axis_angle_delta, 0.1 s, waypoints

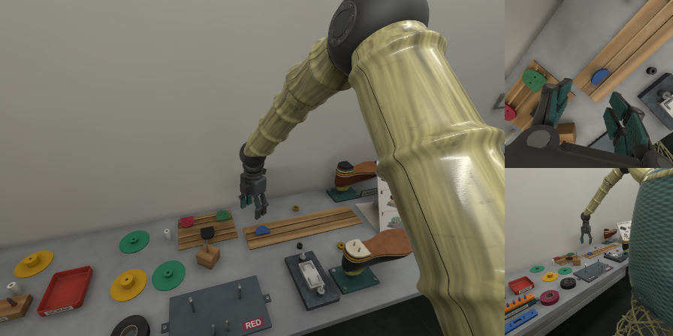R 783 -15 142, -1 -1 -100, -74 -67 1, 66. Base. Camera 139 -1 737, 84 -1 -54, -2 -100 0

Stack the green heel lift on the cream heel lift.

position: 1.6 2.3 -0.9; rotation: 0.08 -0.10 -0.99 5.2
base: 0.0 0.0 0.0
